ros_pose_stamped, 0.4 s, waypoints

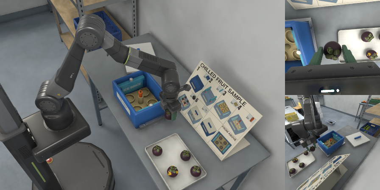R 481 -384 169, 8 -1 -100, -12 -99 0, 52. Base. Camera -70 -905 1130, 40 54 -74, 80 -60 0
pose: {position: {x: 0.4813, y: -0.3838, z: 0.1694}, orientation: {x: 0.997, y: -0.062, z: 0.042, w: 0.003}}
gripper: {position: 0.0522}
base: {forward: 0.0000, left: 0.0000, turn_left: 0.000}

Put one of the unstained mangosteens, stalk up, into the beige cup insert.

pose: {position: {x: 0.5160, y: -0.2229, z: 0.1762}, orientation: {x: 0.997, y: -0.062, z: 0.041, w: 0.001}}
gripper: {position: 0.0473}
base: {forward: 0.0000, left: -0.0001, turn_left: 0.000}
